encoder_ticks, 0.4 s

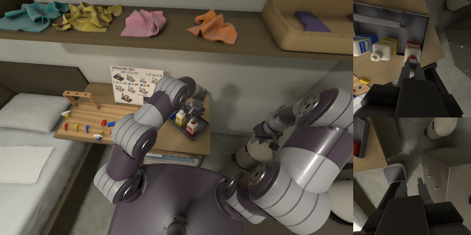R joints 32 -3 51 97 0 35 -33, 329 -360 282, 0 0 -100, 0 -100 0, 31. L joints -30 44 27 67 0 43 -11, 479 -49 206, 0 0 -100, -65 -76 0, 16. Torso joints 826. Base. Camera 12 6 909, 55 6 -84, 11 -99 0
2417,2016,2630,3146,2049,2450,1676,31,1712,2546,2350,2809,2049,2535,1921,16,826,0,0,2048

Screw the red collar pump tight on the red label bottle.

2417,2015,2630,3147,2049,2449,1676,31,1711,2546,2348,2808,2044,2542,1916,36,826,0,0,2048
